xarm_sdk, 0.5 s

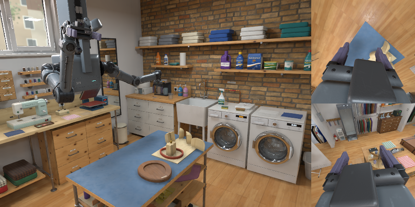R 684 -376 986, 95 -24 -21, -22 -97 10, 94. L 60 914 484, -10 5 -99, 89 46 -6, 80. Base. Camera 1474 -934 903, -60 77 -23, 79 61 -3
right.set_servo_cartesian([684.0, -376.4, 986.0, 153.7, -76.5, 12.8])
right.set_gripper_position(850)
left.set_servo_cartesian([60.3, 914.2, 484.3, -176.4, -5.2, 117.0])
left.set_gripper_position(723)
base.move(0.0, 0.0, 0.0)

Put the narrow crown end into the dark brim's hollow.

right.set_servo_cartesian([683.9, -376.3, 986.0, 153.8, -76.5, 12.6])
left.set_servo_cartesian([60.2, 914.0, 484.3, -176.4, -5.2, 117.0])
base.move(46.0, -0.9, 0.0)
